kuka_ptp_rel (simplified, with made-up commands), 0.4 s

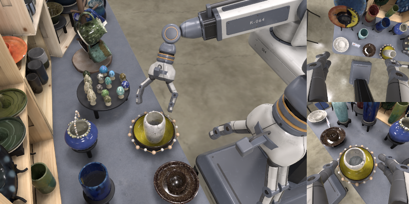R joints 15 76 22 42 -63 10, 571 -156 168, 43 51 -75, 77 -64 1, 96, tips 0 -57 145, 12 56 147, -12 56 147. L joints 13 117 115 7 -105 86, 573 256 463, 24 -7 -97, 9 -99 10, 126, tips 0 75 145, 12 -74 147, -12 -74 147. Torso joints 686. Camera 792 404 904, -23 -60 -77, -94 35 1

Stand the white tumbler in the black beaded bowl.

R: PTP_REL {A1 1.44, A2 5.46, A3 1.4, A4 -1.39, A5 -5.03, A6 2.79}
R: GRIP(97.3)
